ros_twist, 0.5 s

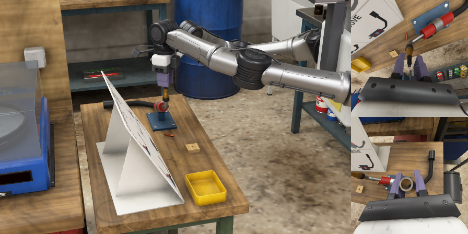R 665 -252 201, 77 31 -56, 38 -93 0, 24. L 646 -56 205, 0 0 -100, -47 -88 0, 25. Base. Camera 729 1469 829, -7 -89 -45, -100 8 -1

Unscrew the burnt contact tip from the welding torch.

right_twist: {linear: {x: 0.001, y: 0.001, z: 0.001}, angular: {x: 0.00, y: 0.00, z: 0.00}}
right_gripper: {position: 0.000}
left_twist: {linear: {x: 0.000, y: 0.000, z: -0.006}, angular: {x: 0.00, y: 0.00, z: -0.01}}
left_gripper: {position: 0.025}
cmd_vel: {linear: {x: 0.000, y: 0.000}, angular: {z: 0.000}}
